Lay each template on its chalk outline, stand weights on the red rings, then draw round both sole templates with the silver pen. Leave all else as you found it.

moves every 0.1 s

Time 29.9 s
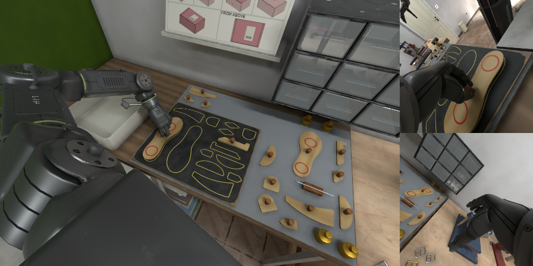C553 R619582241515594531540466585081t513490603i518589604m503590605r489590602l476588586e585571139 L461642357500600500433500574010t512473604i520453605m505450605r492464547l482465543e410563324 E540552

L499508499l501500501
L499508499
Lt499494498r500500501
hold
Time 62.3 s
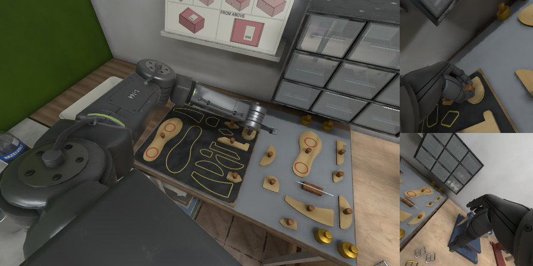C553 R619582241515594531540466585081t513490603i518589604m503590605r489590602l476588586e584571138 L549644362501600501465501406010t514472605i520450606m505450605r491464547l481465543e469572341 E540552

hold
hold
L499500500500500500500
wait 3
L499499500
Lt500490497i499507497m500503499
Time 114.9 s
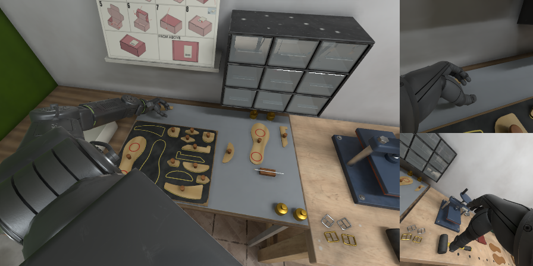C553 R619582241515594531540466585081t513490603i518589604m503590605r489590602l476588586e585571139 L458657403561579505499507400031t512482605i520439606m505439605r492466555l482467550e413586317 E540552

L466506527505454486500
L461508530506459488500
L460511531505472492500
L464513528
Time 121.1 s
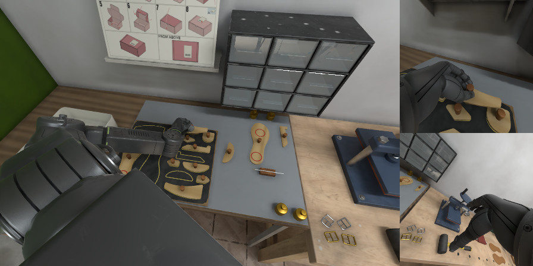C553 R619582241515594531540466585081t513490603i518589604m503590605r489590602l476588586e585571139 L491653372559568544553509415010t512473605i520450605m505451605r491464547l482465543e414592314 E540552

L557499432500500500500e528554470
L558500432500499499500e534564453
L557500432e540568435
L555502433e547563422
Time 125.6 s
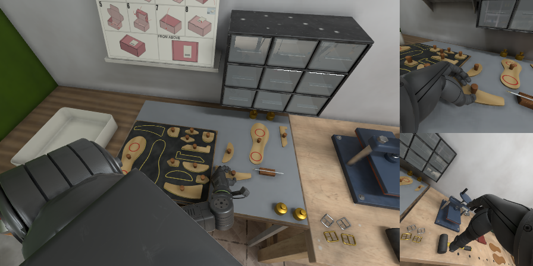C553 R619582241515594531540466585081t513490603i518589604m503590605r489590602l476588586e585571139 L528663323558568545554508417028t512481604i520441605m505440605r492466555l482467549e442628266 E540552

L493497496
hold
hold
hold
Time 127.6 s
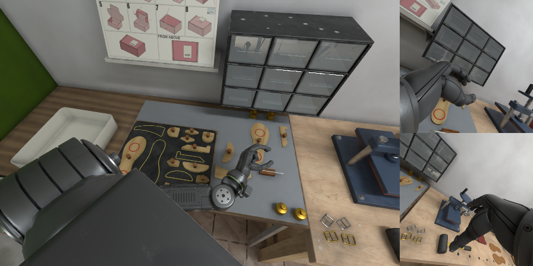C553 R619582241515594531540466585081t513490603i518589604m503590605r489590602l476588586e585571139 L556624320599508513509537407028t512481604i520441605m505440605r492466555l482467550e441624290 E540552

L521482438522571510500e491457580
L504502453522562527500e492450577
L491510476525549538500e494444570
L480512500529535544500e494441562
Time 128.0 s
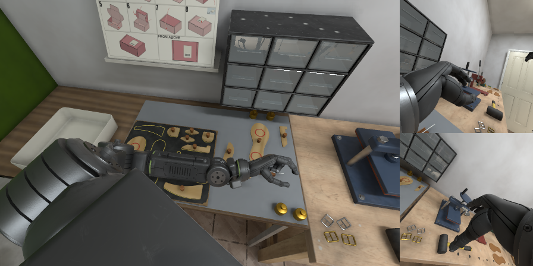C553 R619582241515594531540466585081t513490603i518589604m503590605r489590602l476588586e585571139 L560621300579533448439551439028t512481604i520441605m505440605r492466555l482467550e438610314 E540552

L469510519531523546500e493439553
L460509537533511546500e490439543
L453505552532501544500e488442534
L450498560531493540500e487447525
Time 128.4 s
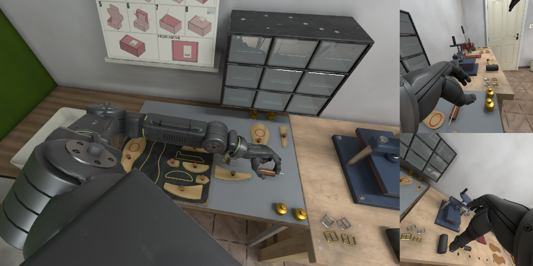C553 R619582241515594531540466585081t513490603i518589604m503590605r489590602l476588586e585571138 L548626310539582458409527468028t512481604i520441605m505440605r492466555l482467550e435590329 E540552

L449491562528488535500e486453517
L452485558525485529500e487460511
L457482550521485523500e489468507
L465483538517487517500e491476504
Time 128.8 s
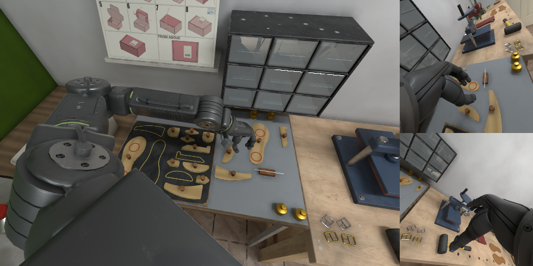C553 R619582241515594531540466585081t513490603i518589604m503590605r489590602l476588586e585571138 L531623331510599489409504458028t512481604i520441605m505440605r492466555l482467550e431576334 E540552

L475486526512491512500
L485492514507495507500
hold
L497499501501499501500
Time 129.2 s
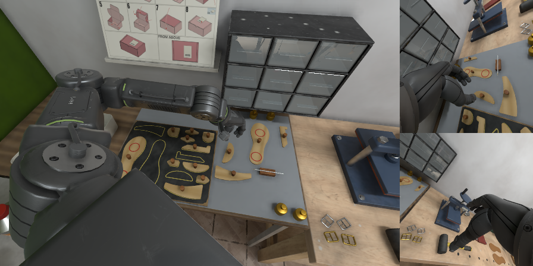C553 R619582241515594531540466585081t513490603i518589604m503590605r489590602l476588586e585571138 L525620338500600500413500451028t512481604i520441605m505440605r492466555l482467550e429572335 E540552

L499499500
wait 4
L499499498
hold
hold
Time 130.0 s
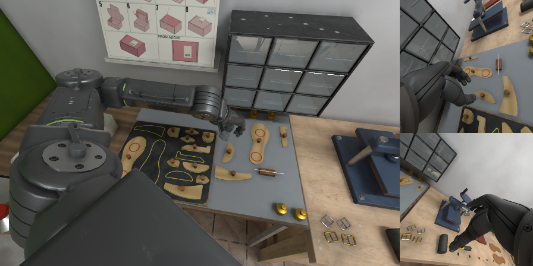C553 R619582241515594531540466585081t513490603i518589604m503590605r489590602l476588586e585571138 L525620338500600500413500451028t512481604i520441605m505440605r492466555l482467550e429572335 E540552

hold
L502513495500510500500t500501500i500499500m500499500
L505527490500521500500
L507541486500535500500i500499500
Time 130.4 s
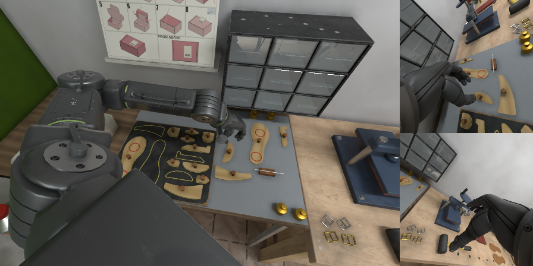C553 R619582241515594531540466585081t513490603i518589604m503590605r489590602l476588586e585571139 L526625336500600500407500463029t512481604i520440605m505439605r492466555l482467550e429573334 E540552

L508546484500544500500
L508547484500549499500
L508547485500551499500
L509547485500551498500
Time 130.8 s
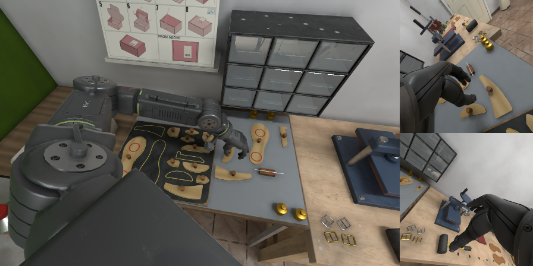C553 R619582241515594531540466585081t513490603i518589604m503590605r489590602l476588586e585571138 L529642331499600500402499519030t512482604i520440606m505439605r492466555l482467550e434577335 E540552

L509548485500549499500
L508547486500541499500
L506541488500531499500
L502528492500519499500
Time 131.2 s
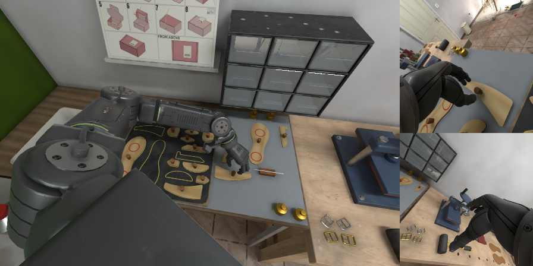C553 R619582241515594531540466585081t513490603i518589604m503590605r489590602l476588586e584571138 L531657326500600500420500560030t512482604i520440606m505439605r492466555l482467550e445585335 E540552

hold
hold
hold
hold
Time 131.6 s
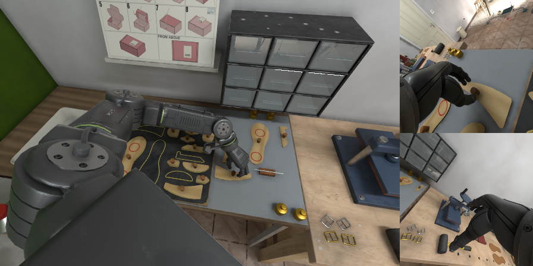C553 R619582241515594531540466585081t513490603i518589604m503590605r489590602l476588586e585571138 L532659326500600500423500564030t512482604i520440606m505439605r492466555l482467550e447587335 E540552

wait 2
L499506500t500498500i500503500m500503500
L499512500t500495500i500506500m500505500
L499515500m500505500
L499512500t500496500i500506500m500505500
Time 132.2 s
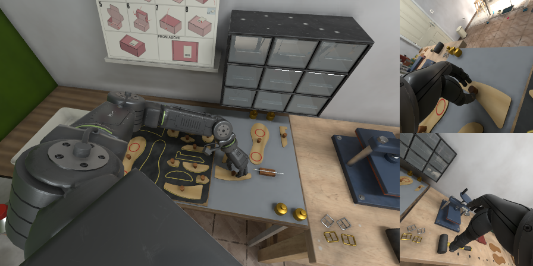C553 R619582241515594531540466585081t513490603i518589604m503590605r489590602l476588586e585571138 L532662326500600500423500564021t512478604i520444606m505443605r492466555l482467550e448589334 E540552

L499507499t500496500i500506500m500505500
Li500506500m500505500
Lt500496500i500506500m500505500
Lt500501500i500502500m500505500
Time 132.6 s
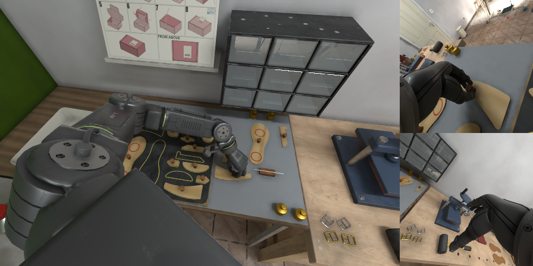C553 R619582241515594531540466585081t513490603i518589604m503590605r489590602l476588586e584571138 L532664326500600500423500564013t512475605i520450606m505449605r492466555l482467550e448590334 E540552

Lm500505500
Lt501497500i499504499m500501500
Lt501491498i499506498m500501498r500500499l500500499
Lt501490498r500500497l501500498
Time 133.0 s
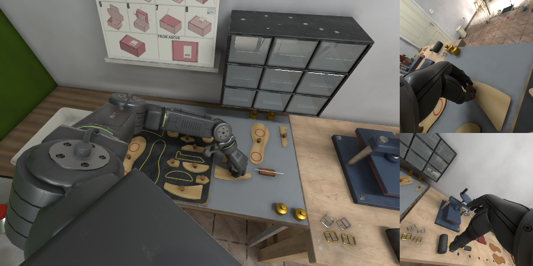C553 R619582241515594531540466585081t513490603i518589604m503590605r489590602l476588586e584571138 L532664326500600500423500564011t512475605i520452606m505452605r492466555l482467550e448590334 E540552

Lm500502499
Ll501500498
Li499506498m500503499r500500498l500500498
Lr500500498
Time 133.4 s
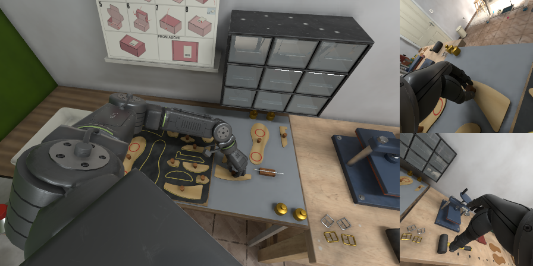C553 R619582241515594531540466585081t513490603i518589604m503590605r489590602l476588586e585571138 L532664326500600500423500564010t512474605i520452606m505451605r492466552l483467547e448590334 E540552

L497492501500499500500t501491498r500500498l500499498e497492504
L493478504500497500500r500500498
L480468512500487500500
L462466522500473500500r500499498l500499499
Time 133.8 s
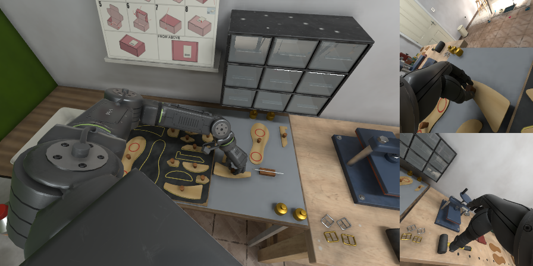C553 R619582241515594531540466585081t513490603i518589604m503590605r489590602l476588586e584571138 L529658327500600500420500561010t512474605i521452606m506451605r492466550l482466545e445586335 E540552

L448474530500460500500t502490497i498506498m499504499l500499499
L442485533500452500500i498507498l500499499
L444493533500449500500r500499499l500499499
L447498531500449500500t502490497r500499499
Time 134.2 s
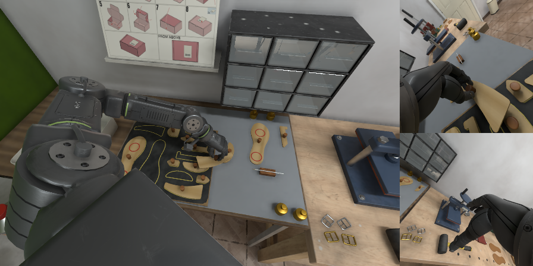C553 R619582241515594531540466585081t513490603i518589604m503590605r489590602l476588586e585571138 L512652338500600501401499514010t512474605i520452606m505452605r492465548l482465544e425575331 E540552

L451499530500449500500
L453499528500449500500
L454499527500448500500
L455499527500448499500
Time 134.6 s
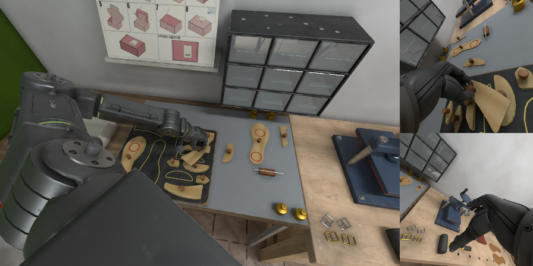C553 R619582241515594531540466585081t513490603i518589604m503590605r489590602l476588586e585571139 L496652348499600499410499456010t512474604i520452606m505452605r492464548l482465543e413569325 E540552

L455499528501448499500
L456499528501448500500
L455500528501448500500
L455500527501448501500
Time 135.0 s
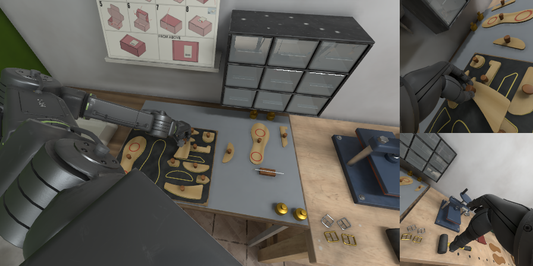C553 R619582241515594531540466585081t513490603i518589604m503590605r489590602l476588586e585571139 L481652358501600499450500413010t512474604i520452606m505452605r492464548l482465543e409565323 E540552

L454500528501448501500
L453500528500447501500
L451500529500447501500
L449500530500447501500
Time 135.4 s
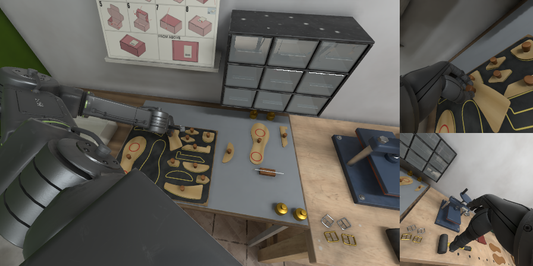C553 R619582241515594531540466585081t513490603i518589604m503590605r489590602l476588586e585571139 L466652368501600500508500400010t512474604i520452606m505452605r492464548l482465543e409565323 E540552

L446501532500448501500
L442503534500448501500
L444510533500453501500
L451521528500463501500e513517507
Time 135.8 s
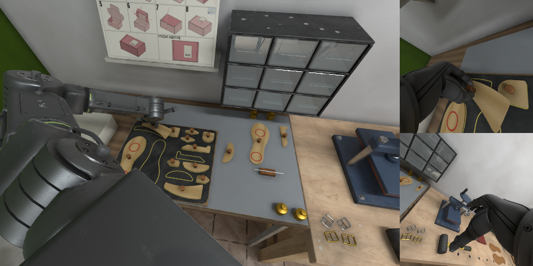C553 R619582241515594531540466585081t513490603i518589604m503590605r489590602l476588586e585571139 L447653379501600500562500422010t512474604i520452606m505452605r492464548l482465543e410567323 E540552

L465526519500475501500e513521505
L481524510e511517504
L493517502
L498512499500498500500
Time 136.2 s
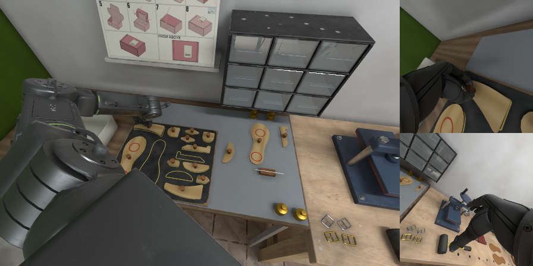C553 R619582241515594531540466585081t513490603i518589604m503590605r489590602l476588586e585571138 L439661385500600500578500437010t512474604i520452606m505452605r492464548l482465543e414573325 E540552

L500507498
hold
hold
hold
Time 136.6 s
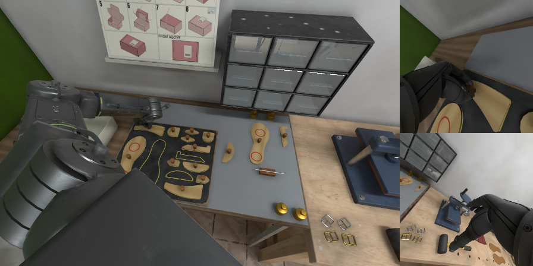C553 R619582241515594531540466585081t513490603i518589604m503590605r489590602l476588586e585571139 L439662385500600501578500438009t512474604i520452606m505452605r492464548l482465543e415574325 E540552

hold
Rr500499500
Ri501500500m501500500r500483501l501493503
Ri502500500r501456489l503469505
Rm502500500r502447464l506449488
Rr502465456l505455464
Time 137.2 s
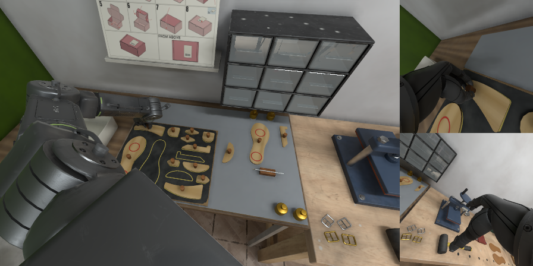C553 R619582241515594531540466585081t513490603i519589604m504590605r490546590l477555590e585571139 L439662385500600501578500438009t512474604i520452606m505452605r492464548l482465543e415574325 E540552

Rr501488466l505478461
hold
Rr500500496
Rt500502501i500495501m500497500r500500498l500500497 Lt502492498i499506498m500502499r500500499
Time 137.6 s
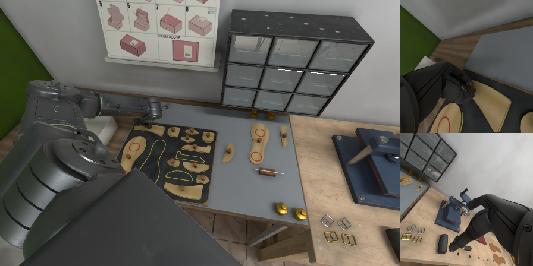C553 R619582241515594531540466585081t513489603i520589604m505590605r491534556l482533551e585571139 L439662385500600501578500438009t512474604i520452606m505452605r492464548l482465543e415574325 E540552

Rt500508501i500489501m500492500l500500499 Lt501497500i500502500m500501500
Rt500511501i500486501m500488500 Lt500501500i500499500m500499500r500500501
Rt500512501i500488500m500488500 Lt500501500i499499500m500499500r500500501
Rt500512500i500489500m500488500 Lt500502500i499498500m500498500
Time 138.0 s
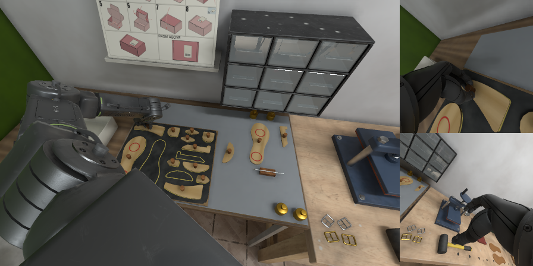C553 R619582241515594531540466585060t513502605i520573606m505576605r491534555l482533550e585571139 L439662385500600500578500438013t512476605i521450606m505451605r492464548l482465543e415574325 E540552

Rt500512500i500489500m500488500 Lt500502500i500498500m500497500
Rt500511500i500489500m500488500 Lt500506500i500493499m500493500r500500501l500501501
Rt500511500i500495500m500490500 Lt500508500i500489499m500490500
Rt500503500i500496500m500495500 Lt501505500r500503503l500501502
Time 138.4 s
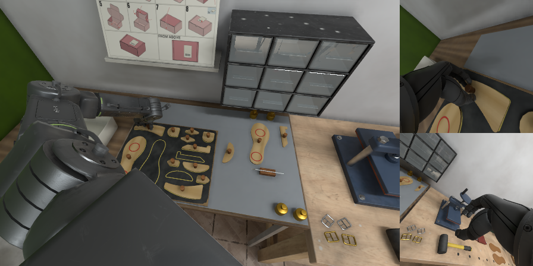C553 R619582241515594531540466585035t513515605i520562606m505562605r491534555l482533550e585571138 L439663385500600500578500438027t512482605i520442606m505442606r492464549l482466544e415574325 E540552

Rt500503500m500497500 Lt501501500i500495500r500502504l501502503
Rt500502499i500497499m500498499 Lm501498500r500501503l501502503
Rt501514497i500492498m500493498r500500498l500500498 Lr500500502l501501503
Rt500502500i500499500m500499500r500500501l501500500 Lr500500502
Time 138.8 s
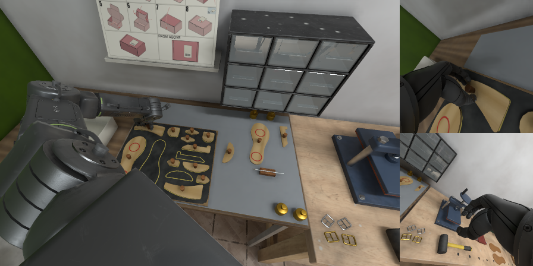C553 R619582241515594531540466585022t513522603i520556604m505558604r492534554l482533549e585571138 L439663384500600500578500438030t513482605i520439606m505439606r492466553l482467548e415574325 E540552

Rt500509498i500496499m500496499r500500499l500500499
Rt499495501i500504501m500503501r500500501l500500501 L499498499r500500502l500500501
L499496499l500500501
L499493499l500500501
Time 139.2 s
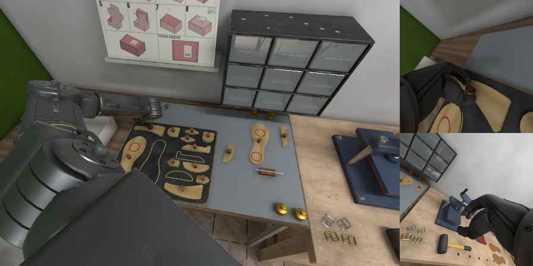C553 R619582241515594531540466585027t512520604i520559605m505560605r492534555l482533550e585571138 L439662384500600500578500438030t513482605i520439606m506439606r492466555l482467549e414574325 E540552

L500487499l500500501
R500501501 L502478499500501500500
R504509511498499501500 L512464498501504501500
R507519524496499502500 L525451497501510502500
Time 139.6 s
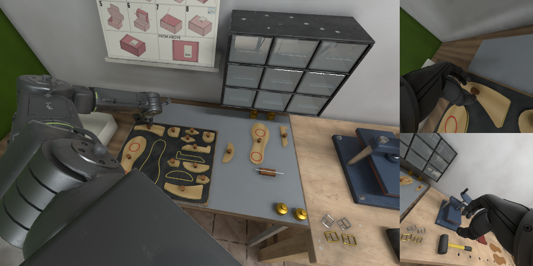C553 R620583243514594530540467585029t512519604i520560605m505560605r492534555l482533550e586570139 L441654384500600501577501436030t513482605i520439606m506439606r492466555l482467550e413570325 E540552

R508533540492498503500 L544446496502520503500
R503544550489497504500 L560448495504530504500
R491552554487496505500 L572455494506539504500
R477556551486496506500e550459568 L577459493507545504500
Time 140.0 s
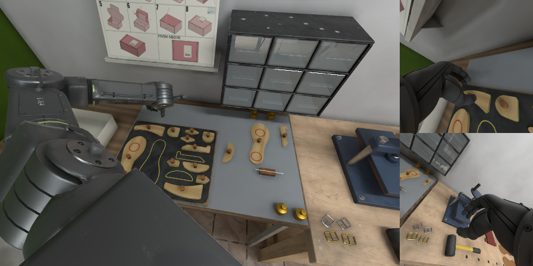C553 R620598259508598518539480590029t512519604i520560605m505560605r492534555l482533550e602556152 L460637383496600506550507414030t513482605i520439606m506439606r492466555l482467550e411565325 E540552

R463556544486496506500e541474572 L576459489508549503500
R453554538487496506500e533490574 L572456484509552502500
R453546529489497504500e525497564 L563449476510553500500
R458537520492498503500e517501553 L554442469510553498500
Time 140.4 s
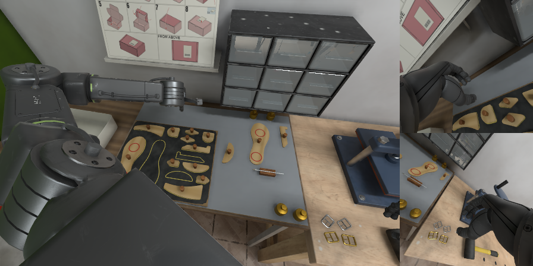C553 R606616271502600503536497593029t512519604i520560605m505560605r492534555l482533550e614549175 L484622378501598518494518402030t513482605i520439606m506439606r492466555l482467550e412564325 E540552

R472523511 L538436461510553497500
R485511504498499501500 L524431455509552496500
L509429449508549495500e465436456
L498430447506544494500
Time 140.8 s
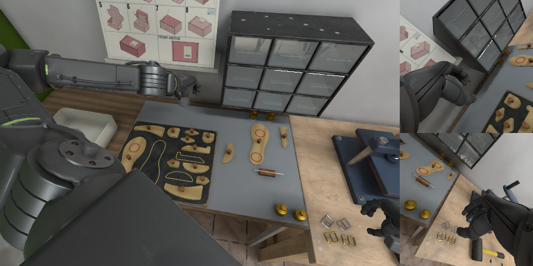C553 R600620273500600500535500594029t512519604i520560605m505560605r492534555l482533550e616550184 L492600363516596523442528424030t513482605i520439606m506439606r492466555l482467550e403547317 E540552

L492437451505536494500
L491447460503528495500
L494465475502517497500
L498482488500509498500
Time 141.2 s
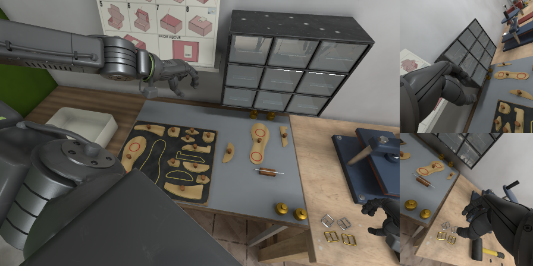C553 R601620273500600500535500594029t512519604i520560605m505560605r492534555l482533550e617550184 L490583352527594520423534445030t513482605i520439606m506439606r492466555l482467550e398524300 E540552

hold
hold
hold
hold
